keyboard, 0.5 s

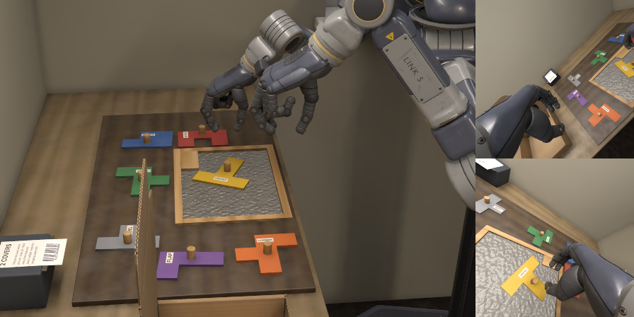R -28 701 1428, 0 100 0, -99 0 13, 30, tips 15 24 124, 24 69 126, 6 69 125, -10 40 66, -22 39 60. L 73 512 1041, 0 100 0, 99 0 -13, 30, tips 15 -24 124, 24 -69 125, 6 -69 125, -10 -40 67, -22 -39 60. Base. Camera 1650, 0 48 88, 100 0 0

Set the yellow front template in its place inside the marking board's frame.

R> d4 f60 s4 x2 thumb 0 3 0 index -1 0 -1 ring 0 1 -1 L> x2 thumb 0 -3 0 index -1 0 -1 ring 1 0 -1 little 1 0 -1
